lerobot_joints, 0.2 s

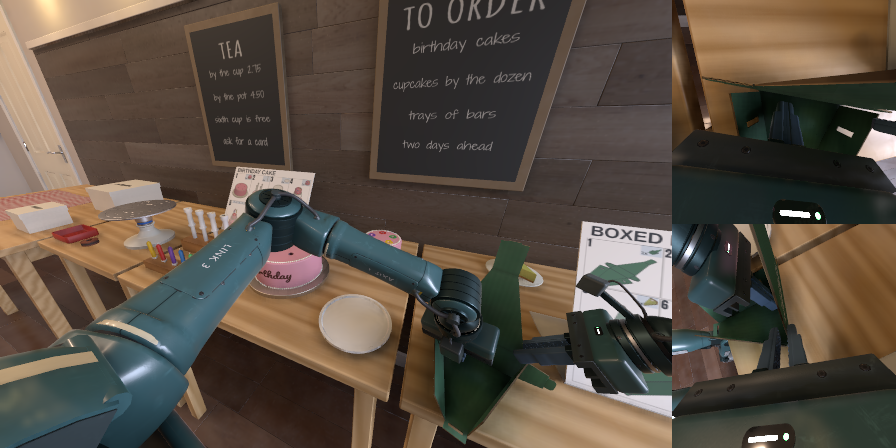R joints 95 47 -100 96 -55 48 -49, 509 -85 74, 10 71 -70, 99 -13 1, 11. L joints 101 20 -110 101 -105 60 -101, 502 4 17, 39 -16 -91, -18 -98 10, 0. Torso joints 244. Base. Head 32 23. Camera 107 49 428, 78 49 -39, 53 -85 0
{"right_j1.pos": 95.0, "right_j2.pos": 46.8, "right_j3.pos": -100.3, "right_j4.pos": 95.6, "right_j5.pos": -54.9, "right_j6.pos": 47.6, "right_j7.pos": -49.2, "right_grip.pos": 10, "left_j1.pos": 101.4, "left_j2.pos": 19.5, "left_j3.pos": -109.6, "left_j4.pos": 100.8, "left_j5.pos": -105.3, "left_j6.pos": 60.4, "left_j7.pos": -101.4, "left_grip.pos": 0, "t1.pos": 243.6, "forward.pos": 0.0, "left.pos": 0.0, "turn_left.pos": 0.0, "pan.pos": 31.8, "tilt.pos": 22.9}

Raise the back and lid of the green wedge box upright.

{"right_j1.pos": 93.6, "right_j2.pos": 44.5, "right_j3.pos": -100.5, "right_j4.pos": 93.9, "right_j5.pos": -55.5, "right_j6.pos": 46.3, "right_j7.pos": -49.2, "right_grip.pos": 10, "left_j1.pos": 100.6, "left_j2.pos": 19.3, "left_j3.pos": -110.0, "left_j4.pos": 100.3, "left_j5.pos": -105.5, "left_j6.pos": 59.9, "left_j7.pos": -101.4, "left_grip.pos": 0, "t1.pos": 243.3, "forward.pos": 0.0, "left.pos": -0.2, "turn_left.pos": 0.0, "pan.pos": 31.8, "tilt.pos": 22.9}
